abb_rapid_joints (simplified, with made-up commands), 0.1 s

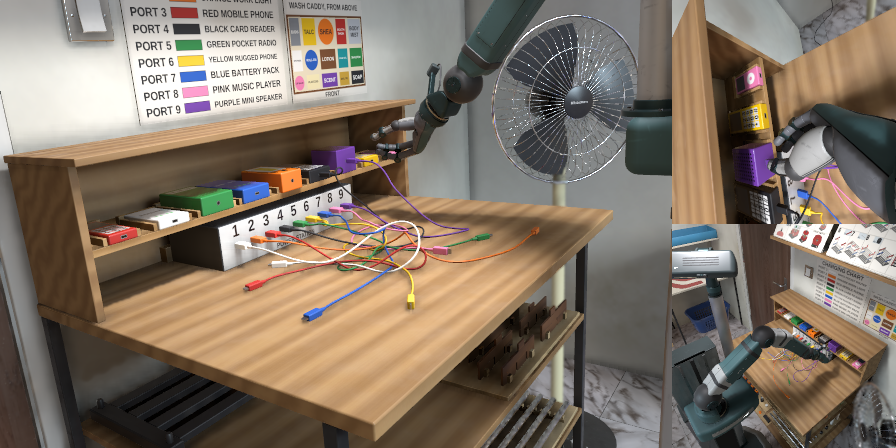R joints -86 50 89 -11 137, 102 747 953, -34 93 -15, 55 7 -83, 20, tips 15 29 124, 24 64 126, 6 64 125. Torso joints 645. Base. Camera -987 7 1117, 75 61 -25, 61 -79 -8
MoveAbsJ [-85.8,50.1,89.5,-11.4,137.0], v10, fine, tool0;
g_MoveTo 20.0;
Set_thumb [15.2,29.4,124.4];
Set_index [24.1,64.4,125.7];
Set_middle [6.3,64.4,125.1];
Set_torso [645.4];
Set_base [0.0,0.0,0.0];

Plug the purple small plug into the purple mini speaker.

MoveAbsJ [-86.3,51.1,88.1,-9.9,138.5], v60, fine, tool0;
g_MoveTo 23.5;
Set_thumb [15.2,27.4,124.4];
Set_index [24.1,66.4,125.7];
Set_middle [6.3,66.4,125.1];
